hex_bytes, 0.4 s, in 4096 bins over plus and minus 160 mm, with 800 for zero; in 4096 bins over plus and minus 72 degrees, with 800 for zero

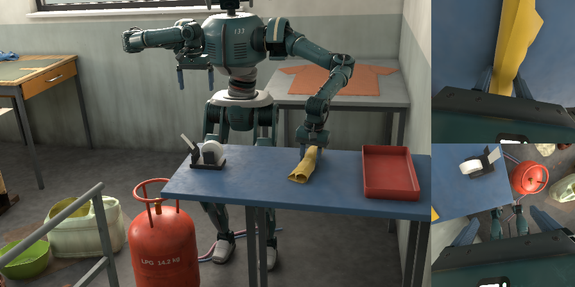R -108 501 1691, 0 100 0, -94 0 33, 110. L 286 739 1476, -8 100 4, -90 -9 44, 45. Base. Camera 769, -3 40 92, 100 7 0

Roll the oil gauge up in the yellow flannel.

8008008008008008000007FA822800AD480C801B0F800800800
